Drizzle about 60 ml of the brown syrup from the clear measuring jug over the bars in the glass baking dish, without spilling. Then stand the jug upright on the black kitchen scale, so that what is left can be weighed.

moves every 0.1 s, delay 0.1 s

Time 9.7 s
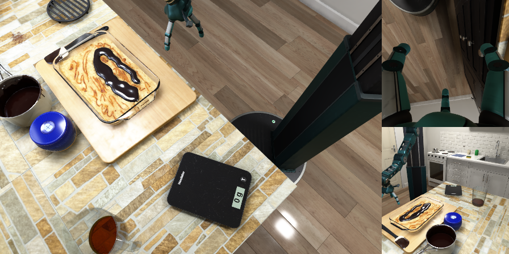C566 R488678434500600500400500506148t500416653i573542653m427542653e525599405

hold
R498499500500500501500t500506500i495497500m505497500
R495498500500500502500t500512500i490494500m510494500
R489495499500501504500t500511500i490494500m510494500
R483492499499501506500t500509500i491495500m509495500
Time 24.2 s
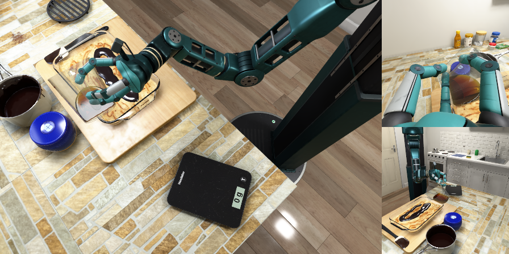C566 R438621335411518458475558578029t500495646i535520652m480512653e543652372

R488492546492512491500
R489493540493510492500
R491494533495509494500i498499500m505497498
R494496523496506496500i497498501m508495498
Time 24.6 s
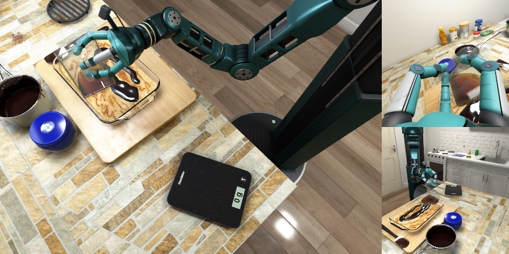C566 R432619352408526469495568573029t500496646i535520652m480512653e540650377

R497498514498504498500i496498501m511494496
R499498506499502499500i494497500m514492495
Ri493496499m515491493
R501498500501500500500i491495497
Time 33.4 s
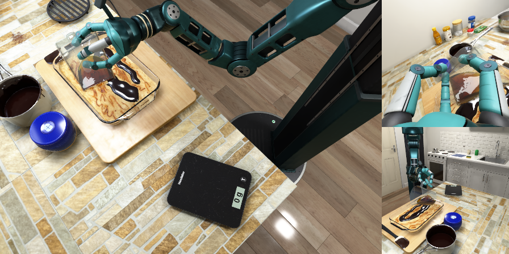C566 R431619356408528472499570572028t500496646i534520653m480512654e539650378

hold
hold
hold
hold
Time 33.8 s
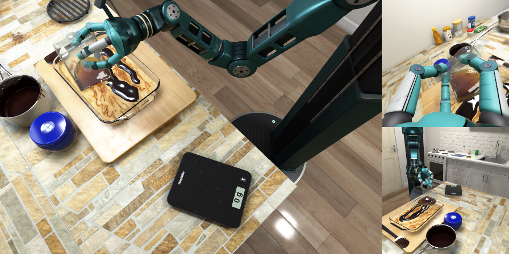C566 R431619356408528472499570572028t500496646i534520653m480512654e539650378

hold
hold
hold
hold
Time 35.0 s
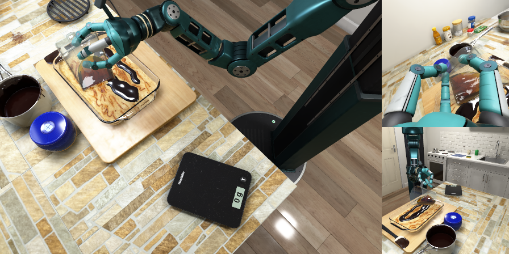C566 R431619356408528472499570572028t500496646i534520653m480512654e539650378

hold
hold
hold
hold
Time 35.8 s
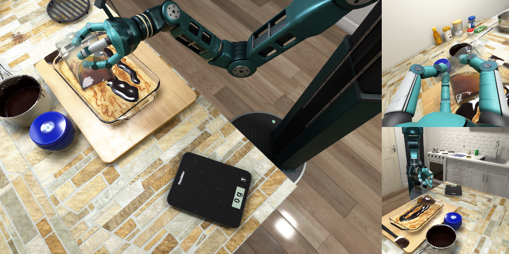C566 R431619356408528472499570572028t500496646i534520653m480512654e539650378

hold
hold
hold
hold
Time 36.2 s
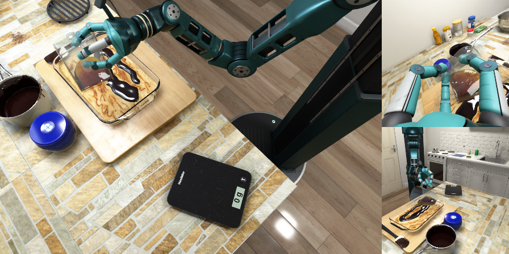C566 R431619356408528472499570572028t500496646i534520653m480512654e539650378

hold
hold
hold
hold
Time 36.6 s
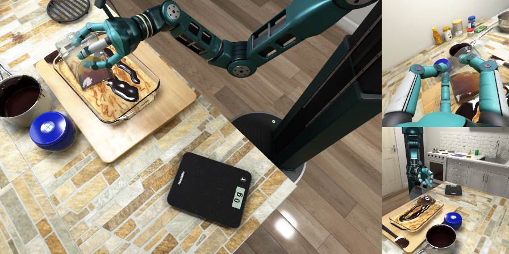C566 R431619356408528472499570572028t500496646i534520653m480512654e539650378

hold
hold
hold
hold
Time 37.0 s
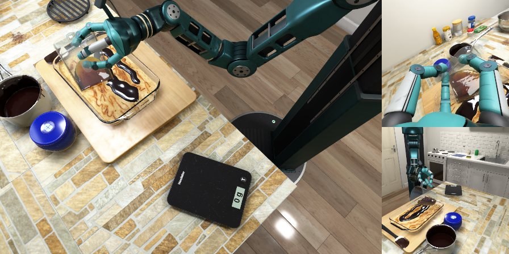C566 R431619356408528472499570572028t500496646i534520653m480512654e539650378

hold
hold
hold
R500498503498500499500
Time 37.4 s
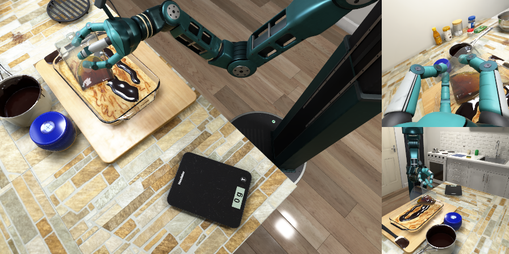C566 R431619356408528472499570572028t500496646i534520653m480512654e539650378

R498498505495500497500
R497498507493500497500
R497498508493500497500
R497498509493500497500
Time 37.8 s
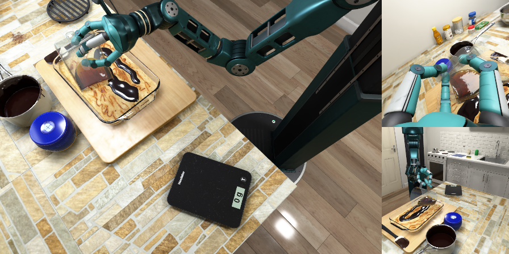C566 R430619359410530469503576565028t500496646i534520653m480512654e538649379

R498499508493500497500
R498499502495500498500
R497499495498501499500
R497498491499501499500
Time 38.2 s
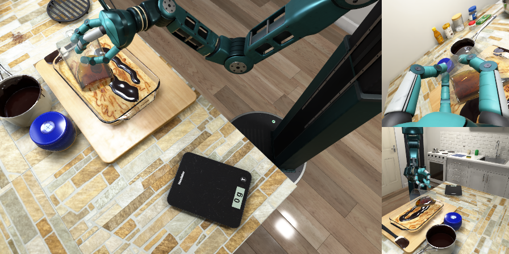C566 R428619360411531467506580559028t500496646i534519653m480512654e537648380

R497499490499500500500
R497499489499500500500
R497499488499500500500
R499498487499500500500
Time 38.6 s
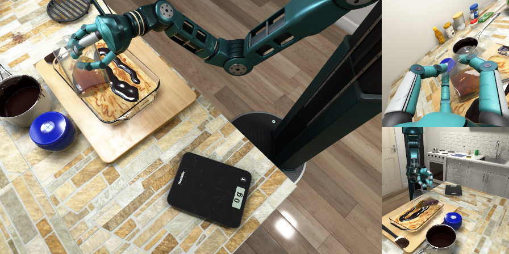C566 R427619355411531467507581558028t500496646i534519653m480512654e536648377

R501499489499500500500
R504499492499500500500
R506499494
R509498497499500499500
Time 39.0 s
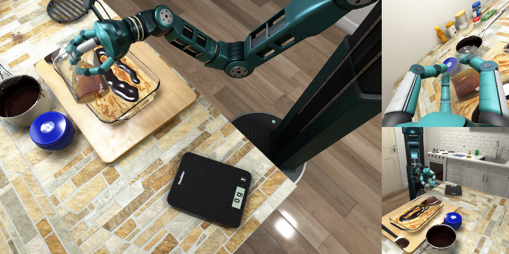C566 R428619351411531466507582556028t500496646i534519653m480512654e537648376

R512498499499500499500
R515499502
R516500504499500500500
R517499505498500500500
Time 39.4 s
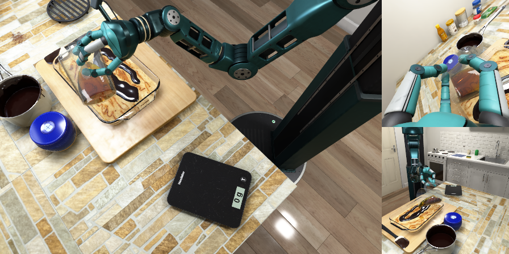C566 R433619352412532466508583555028t500496646i534519653m480512654e541651376

R519499505
R519499506499500500500
R518499506
R518499506499500499500
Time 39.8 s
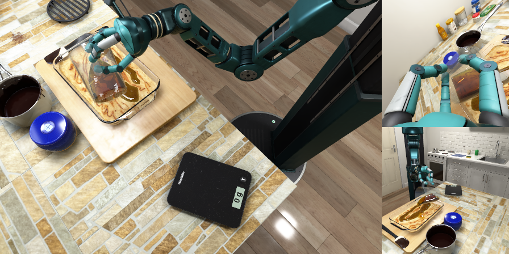C566 R441619354412532465509584553028t500496646i534519653m480512654e547654377

R517499504
R514500502499500499500
R512498500499500500500
R510498497
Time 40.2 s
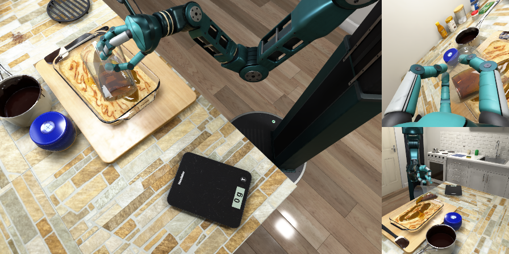C566 R447619355412532464510585552028t500496646i534519653m480512654e551656377

R508499494
R505499491
R502499489
R500499486
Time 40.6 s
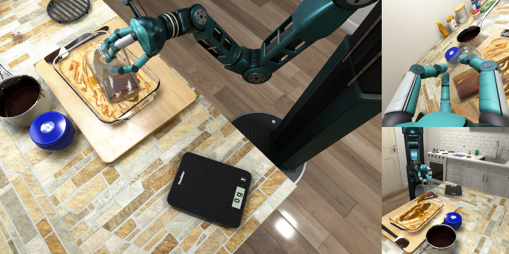C566 R449619352412532464510585552028t500496646i534519653m480512654e552656376

R498499484
R496499483
R495499482
R495499481
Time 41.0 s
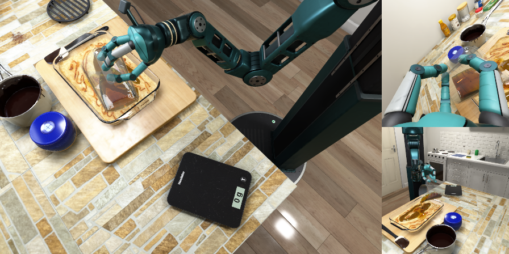C566 R447619345412532464510585552028t500496646i534519653m480512654e552656373

R495499482
R496498483
R497499484
R499499485
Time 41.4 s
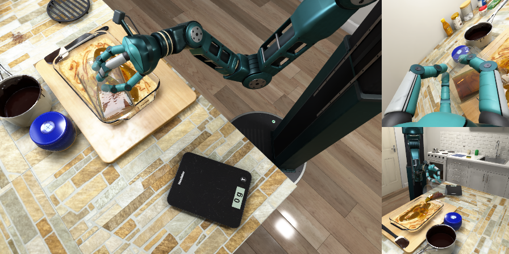C566 R445619337412532464510585552028t500496646i534519653m480512654e550656370

R501499487
R504499490
R507499493
R509499495
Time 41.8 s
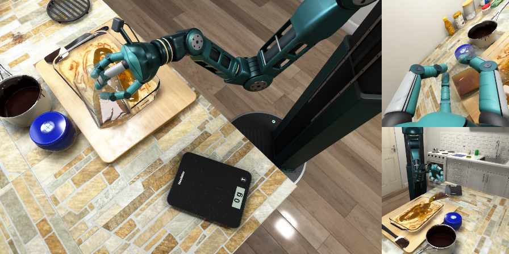C566 R446619333412532464510585552028t500496646i534519653m480512654e551656368

R512498497
R514498500
R516500502
R514499503
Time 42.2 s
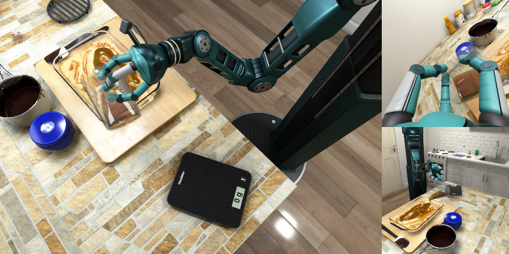C566 R452619333412532464510585552028t500496646i534519653m480512654e555657368

R512499502
R510499502
R510499501
R510499495505500502500
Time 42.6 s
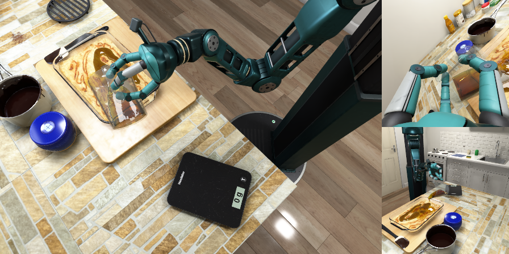C566 R456619333412532464510585552028t500496646i534519653m480512654e558659369

R509498488510500505500
R508498484514499507500
R508499483516499508500
R508501484516500507500
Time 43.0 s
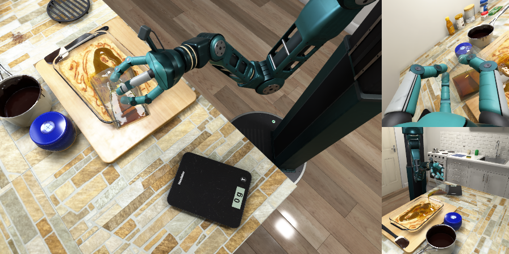C566 R460619328410530469502575566028t500496646i534519653m480512654e560659367

R508502485516500507500
R507503487516500508500
R506504488515500508500
R504503493510500505500
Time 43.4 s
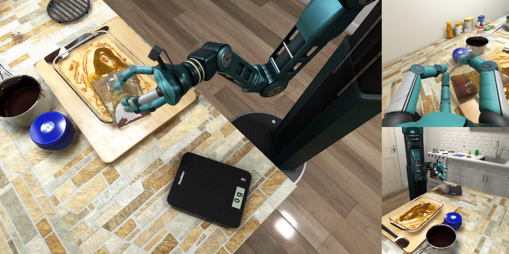C566 R463620322406526476495559581028t500496646i534519653m480512654e563660365

hold
hold
hold
hold
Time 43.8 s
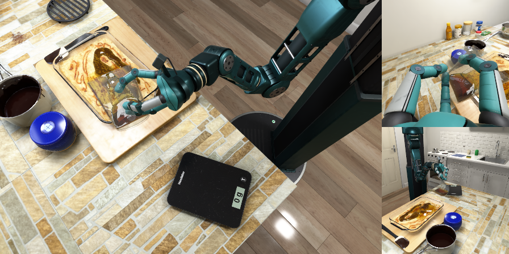C566 R463621322406525477495556583028t500496646i534519653m480512654e563660365

hold
hold
hold
hold
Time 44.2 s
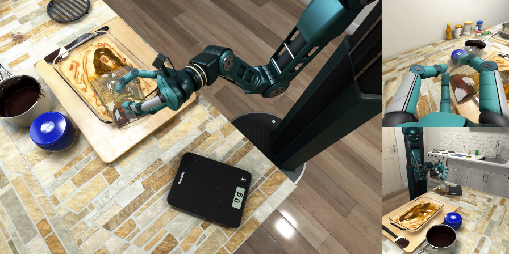C566 R463621322406525477495556583028t500496646i534519653m480512654e563660365

hold
hold
hold
hold
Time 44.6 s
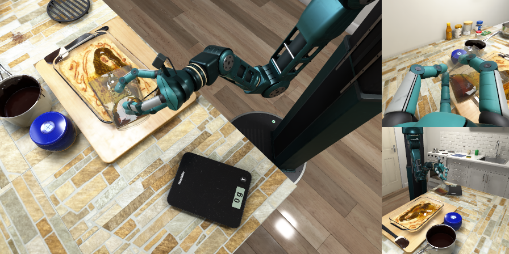C566 R463621322406525477495556583028t500496646i534519653m480512654e563660365

hold
hold
hold
hold
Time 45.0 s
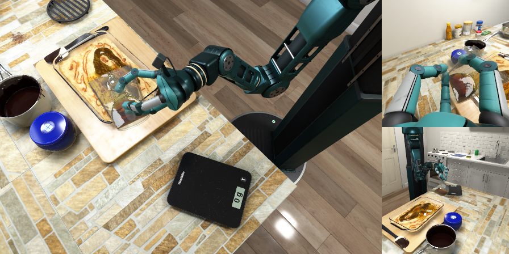C566 R463621322406525477495556583028t500496646i534519653m480512654e563660365

hold
hold
hold
hold
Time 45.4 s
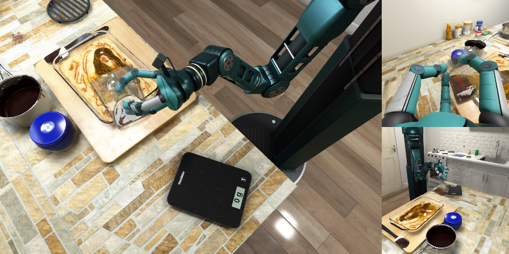C566 R463621322406525477495556583028t500496646i534519653m480512654e563660365

hold
hold
hold
hold
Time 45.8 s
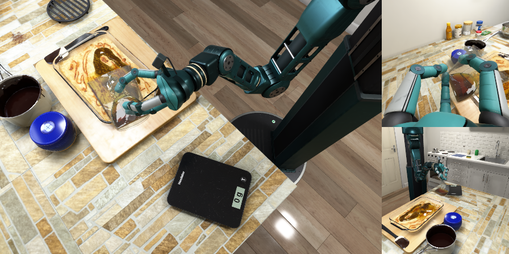C566 R463621322406525477495556583028t500496646i534519653m480512654e563660365

hold
hold
hold
hold
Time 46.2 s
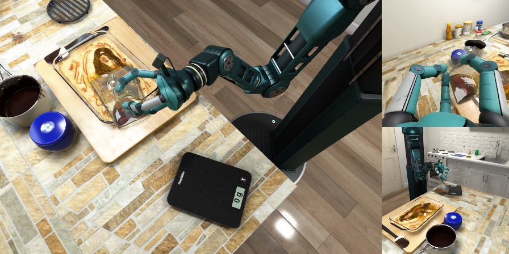C566 R463621322406525477495556583028t500496646i534519653m480512654e563660365

hold
hold
hold
hold
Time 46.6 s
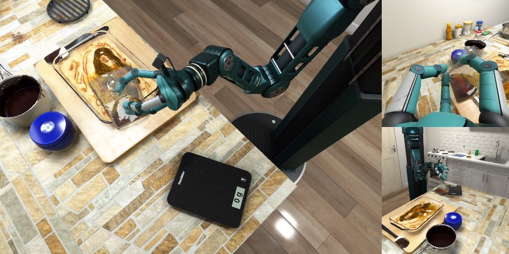C566 R463621322406525477495556583028t500496646i534519653m480512654e563660365

hold
hold
hold
hold
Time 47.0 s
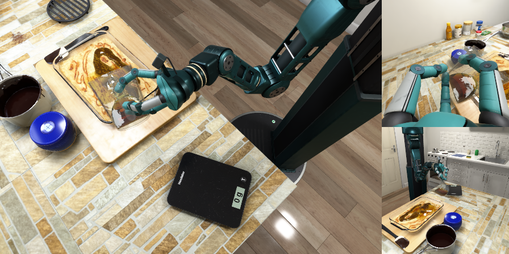C566 R463621322406525477495556583028t500496646i534519653m480512654e563660365

hold
hold
hold
hold
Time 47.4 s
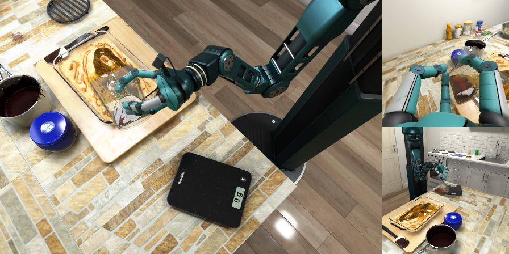C566 R463621322406525477495556583028t500496646i534519653m480512654e563660365

hold
hold
hold
hold
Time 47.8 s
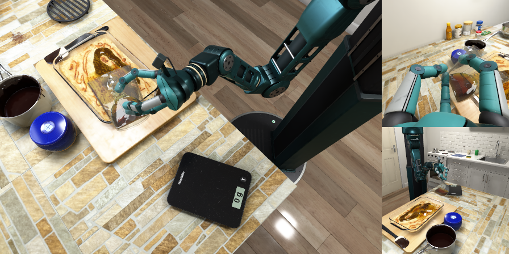C566 R463621322406525477495556583028t500496646i534519653m480512654e563660365

hold
hold
hold
hold
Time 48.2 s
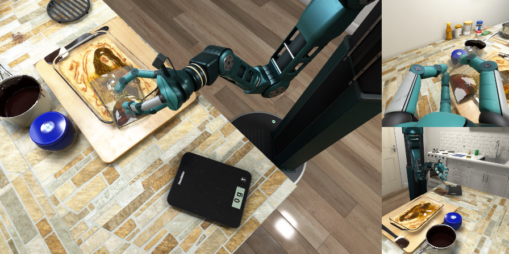C566 R463621322406525477495556583028t500496646i534519653m480512654e563660365

hold
hold
hold
hold
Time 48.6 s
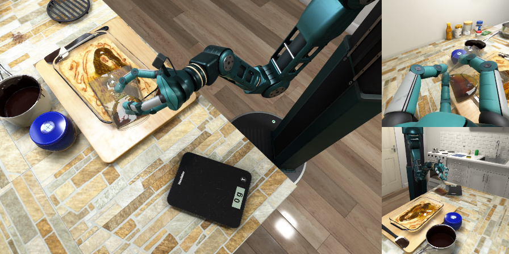C566 R463621322406525477495556583028t500496646i534519653m480512654e563660365

hold
hold
hold
hold
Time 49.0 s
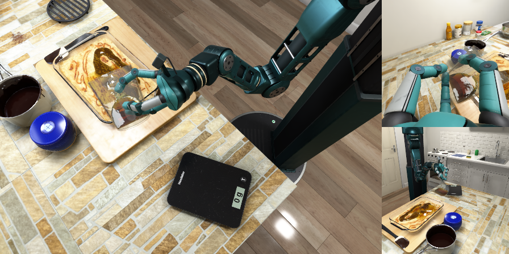C566 R463621322406525477495556583028t500496646i534519653m480512654e563660365

hold
hold
hold
hold
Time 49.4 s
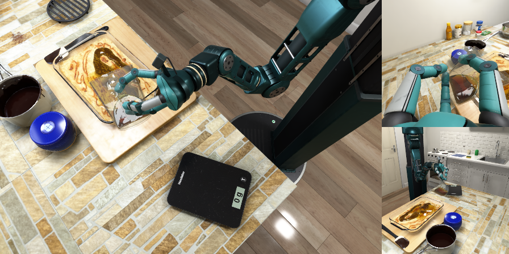C566 R463621322406525477495556583028t500496646i534519653m480512654e563660365

hold
hold
hold
hold
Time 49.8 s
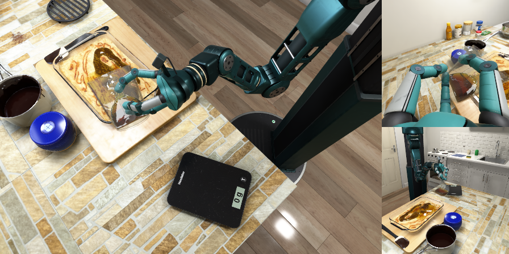C566 R463621322406525477495556583028t500496646i534519653m480512654e563660365

hold
hold
hold
hold
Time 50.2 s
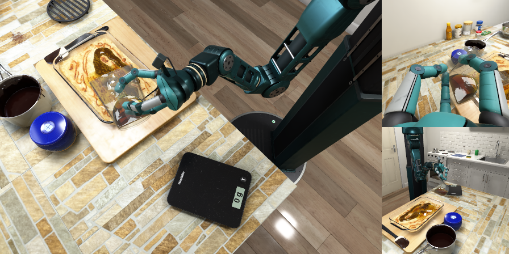C566 R463621322406525477495556583028t500496646i534519653m480512654e563660365

hold
hold
hold
hold
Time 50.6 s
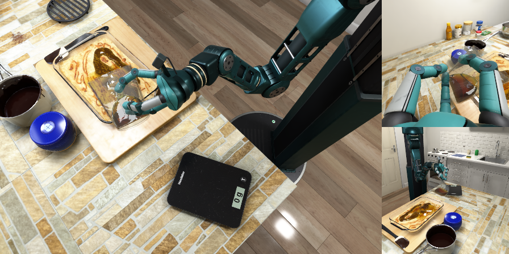C566 R463621322406525477495556583028t500496646i534519653m480512654e563660365

hold
hold
hold
hold
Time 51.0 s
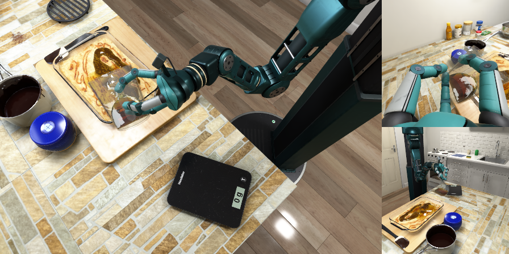C566 R463621322406525477495556583028t500496646i534519653m480512654e563660365

hold
hold
hold
hold
